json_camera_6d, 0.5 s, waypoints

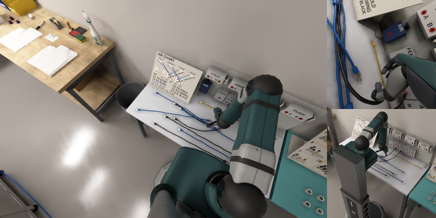R 392 57 1026, 31 40 86, 1 -91 42, 17, tips 17 23 107, 18 66 108, 7 44 74. Base. Camera 1846, 0 -44 -90
{"arm": {"position": [0.392, 0.057, 1.026], "rotation": [-0.952, 0.120, 0.282, 0.009, -0.909, 0.417], "gripper": 0.017, "thumb": [0.017, 0.023, 0.107], "index": [0.018, 0.066, 0.108], "middle": [0.007, 0.044, 0.074]}, "base": [0.000, 0.000, 0.000]}

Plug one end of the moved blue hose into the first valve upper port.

{"arm": {"position": [0.386, 0.067, 1.035], "rotation": [-0.951, -0.240, 0.195, 0.302, -0.854, 0.423], "gripper": 0.014, "thumb": [0.017, 0.027, 0.107], "index": [0.017, 0.066, 0.108], "middle": [0.007, 0.044, 0.074]}, "base": [0.000, 0.000, 0.000]}
